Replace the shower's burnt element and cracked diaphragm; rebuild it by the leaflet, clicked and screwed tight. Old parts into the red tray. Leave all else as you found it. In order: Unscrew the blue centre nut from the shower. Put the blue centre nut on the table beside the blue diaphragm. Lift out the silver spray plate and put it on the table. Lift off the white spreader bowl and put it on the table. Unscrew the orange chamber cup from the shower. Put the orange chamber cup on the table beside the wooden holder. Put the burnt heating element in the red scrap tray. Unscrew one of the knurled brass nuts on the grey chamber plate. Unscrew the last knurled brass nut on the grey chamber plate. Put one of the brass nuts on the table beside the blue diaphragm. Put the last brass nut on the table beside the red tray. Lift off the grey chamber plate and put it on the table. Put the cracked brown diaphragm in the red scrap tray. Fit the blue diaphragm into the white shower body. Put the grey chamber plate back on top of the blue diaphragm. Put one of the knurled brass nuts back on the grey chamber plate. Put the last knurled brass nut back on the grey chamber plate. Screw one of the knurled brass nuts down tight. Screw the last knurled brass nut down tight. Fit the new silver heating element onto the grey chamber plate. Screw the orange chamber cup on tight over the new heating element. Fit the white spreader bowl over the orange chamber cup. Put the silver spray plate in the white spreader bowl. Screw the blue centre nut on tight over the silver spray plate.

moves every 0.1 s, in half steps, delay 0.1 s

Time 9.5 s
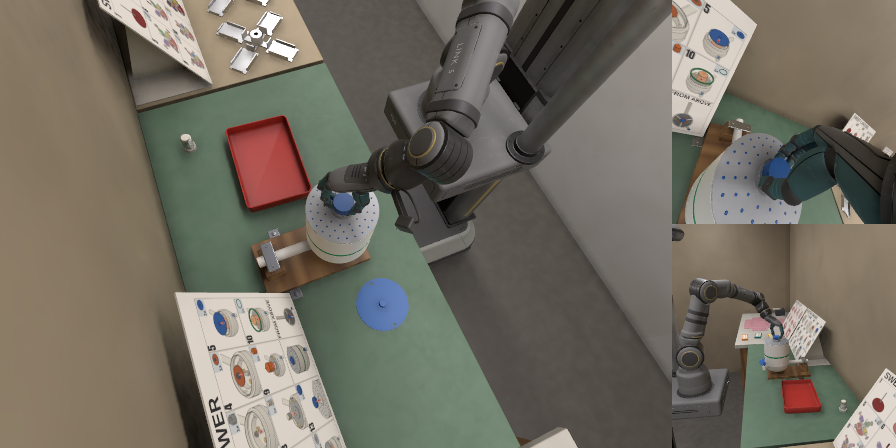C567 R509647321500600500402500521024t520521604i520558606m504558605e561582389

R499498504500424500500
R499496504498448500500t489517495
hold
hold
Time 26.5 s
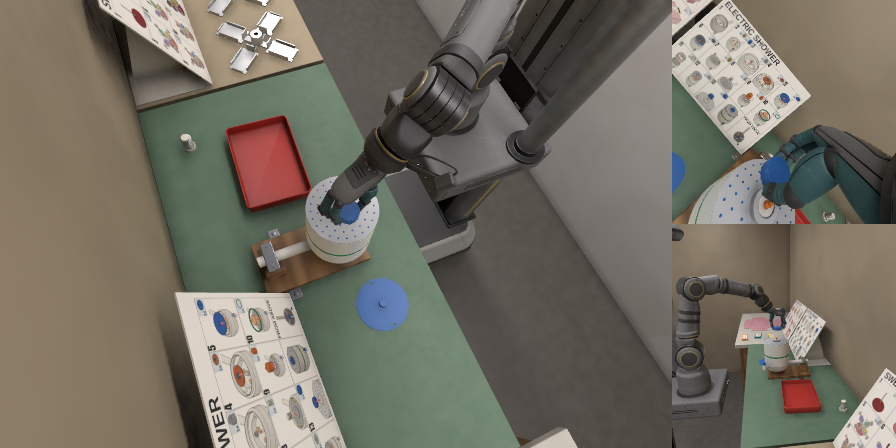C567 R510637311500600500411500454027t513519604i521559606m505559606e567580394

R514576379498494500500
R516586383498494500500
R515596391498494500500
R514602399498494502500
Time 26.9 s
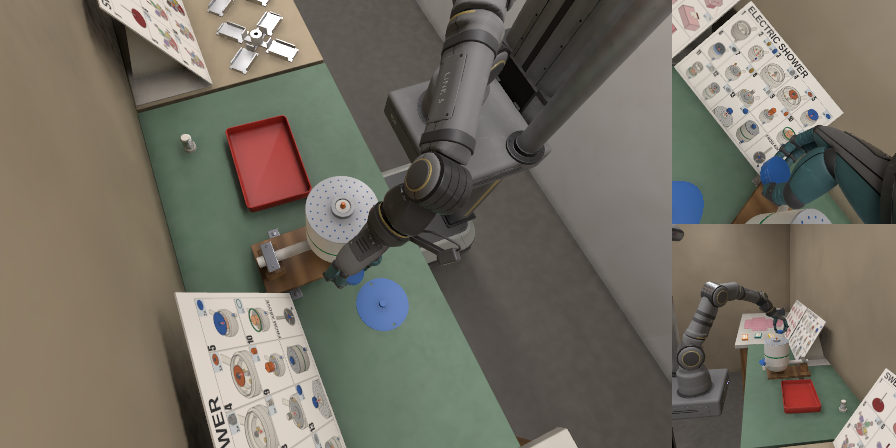C567 R513650289501600501413501451027t513519604i521559606m505559605e552588379

R512612409498494502500
R511620421498494502500
R508628441498494500500
R506628458498494500500
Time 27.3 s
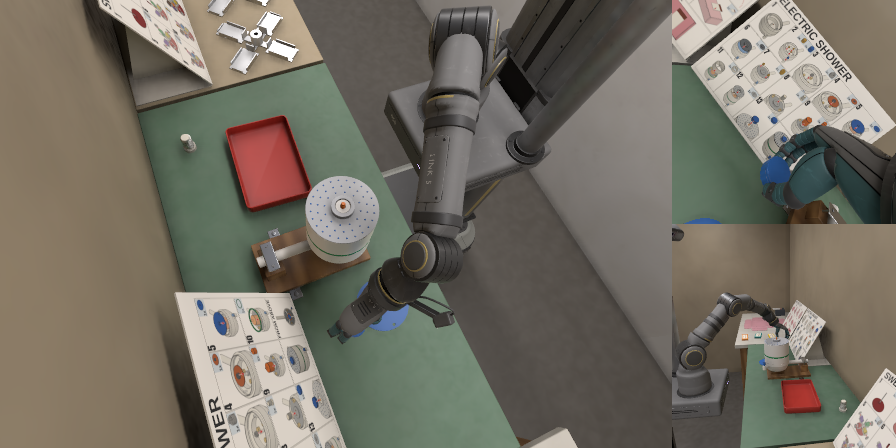C567 R515669272501600501414501449027t513519604i521559606m505559605e548601362

R503616480
R501598492498496502500
R500572500
R500548502
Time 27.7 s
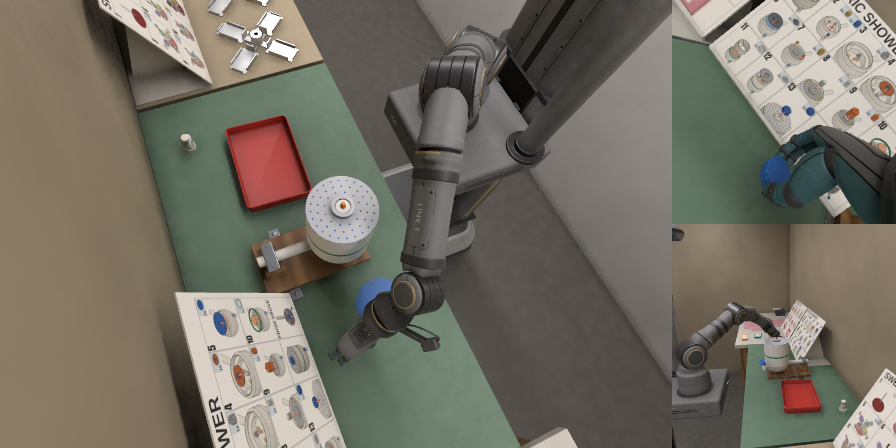C567 R516689266501600501416501446027t513519604i521559606m505559605e547612354

R500524502t503519494i498488496
R500510502
hold
hold
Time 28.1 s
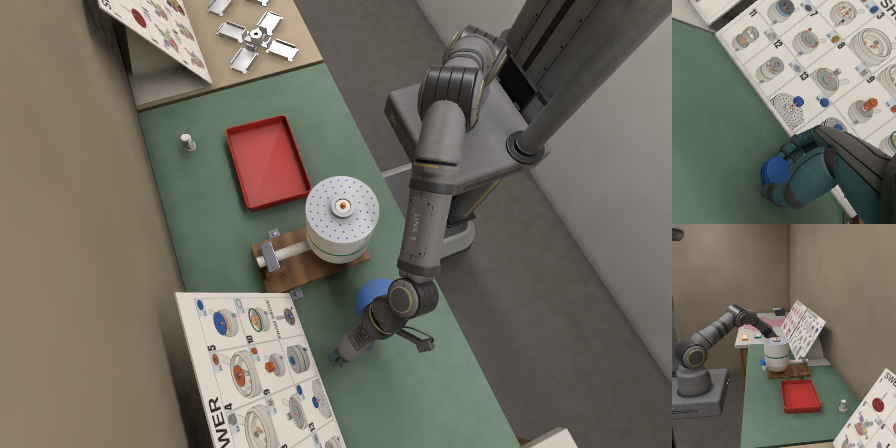C567 R516697266500600500416500446027t513518604i520558605m505558605e547615352

R498500502t502515496i499492498m500493497
R498498502t501505499i500497499m500498499
Rt500499500i500501500m500501500
Ri500501500m500501500
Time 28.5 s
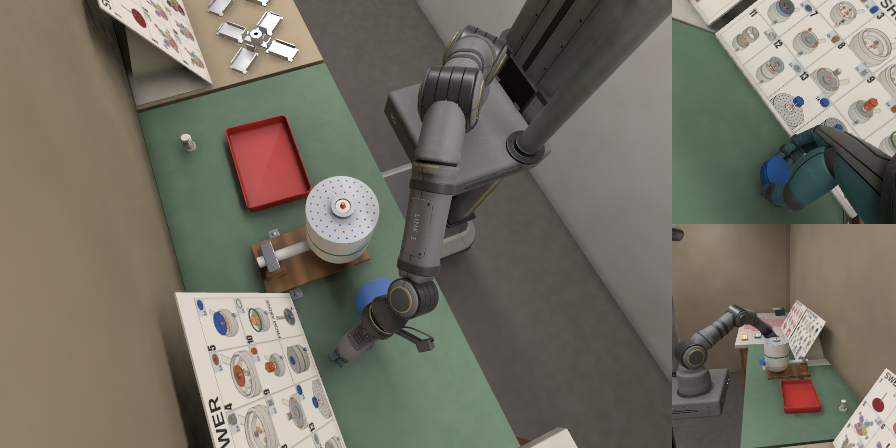C567 R516697266500600500416500446028t514517604i520558605m505558605e547615352

Rt500499500i500502500m500502500
Rt500498500i500502500m500502500
Rt500495500i500506500m500507500
R500496502t499490500i500511500m500512500
R500480502i499511500m500511500
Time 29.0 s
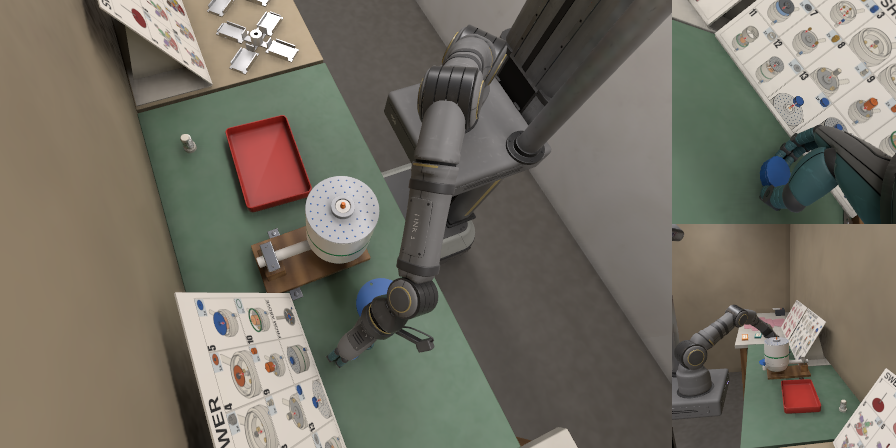C567 R516697266500600500416500446036t514514604i521562605m505562605e547615352

R500460502e494484513
R497428508500502500500m500503500
R496402516500504500500
R493380533500510500500i500501500
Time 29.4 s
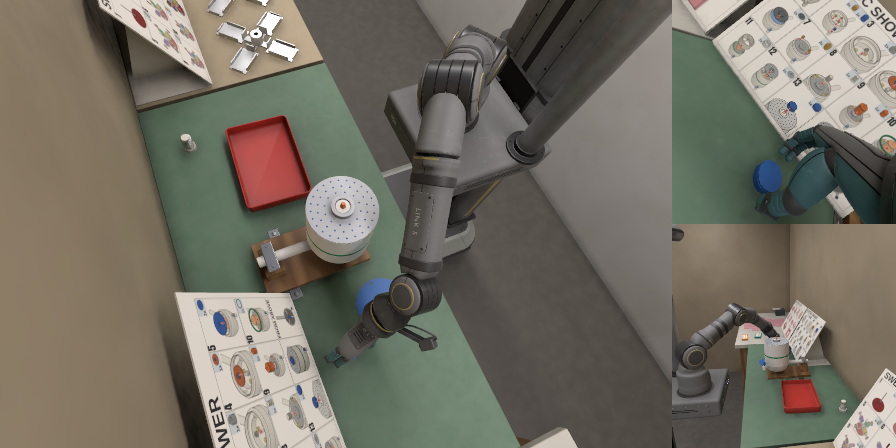C567 R516691266500600500416500446055t513506604i520573605m505573605e546612354

R493374552500514498500
R490376573500520498500
R488382585500524498500
R487390599502530500500
